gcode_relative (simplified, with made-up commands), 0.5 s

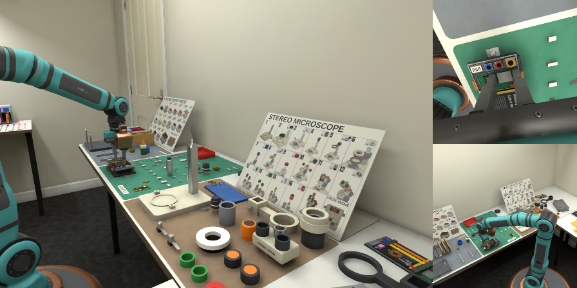R 532 -109 829, -1 1 -100, 73 -68 -1, 26. Base. Camera -507 -795 1182, 94 22 -24, 23 -97 0

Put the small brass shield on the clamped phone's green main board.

G91 G1 X-18.5 Y-26.5 Z16.1 A0.4 B-0.1 C4.3 S25.9
